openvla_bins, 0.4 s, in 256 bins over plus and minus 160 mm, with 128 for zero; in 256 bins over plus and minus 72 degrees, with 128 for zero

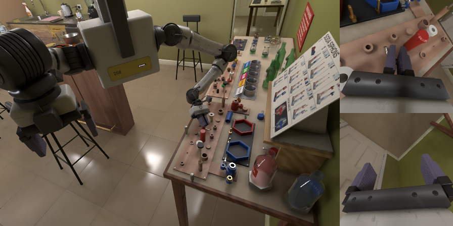R -215 50 388, 10 76 65, 89 -35 27, 94. L 188 58 984, 35 88 -34, -89 20 -40, 8. Base. Camera 751, -10 -76 -65

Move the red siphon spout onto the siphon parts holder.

128 128 128 128 128 128 255 129 133 132 130 127 129 19 128 128 128
